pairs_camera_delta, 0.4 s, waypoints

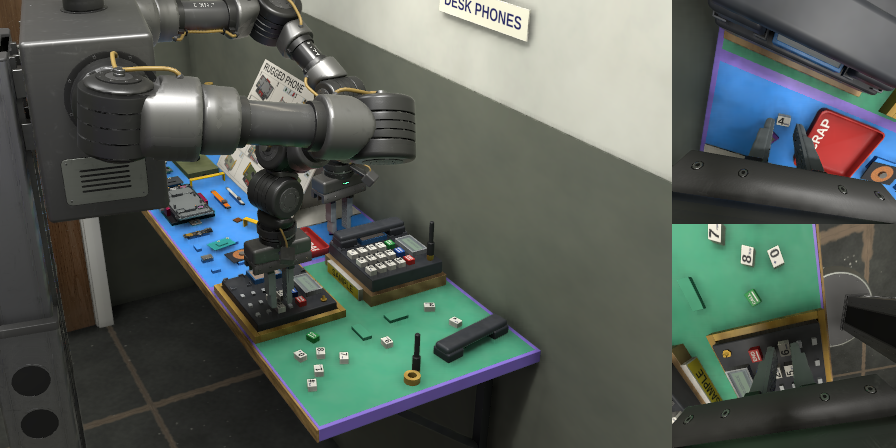R -102 134 1557, 1 89 46, -88 22 -42, 20. L 7 1 1848, 1 89 46, -80 28 -53, 28. Base. Camera 881, 0 -89 -45

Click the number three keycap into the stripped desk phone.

R: position x=+157 y=-22 z=+9 rotation rx=-0.3 ry=+12.1 rz=+6.5 grip=+8 | L: position x=+0 y=+0 z=+0 | base forward=+0 left=+0 turn_left=+0.0
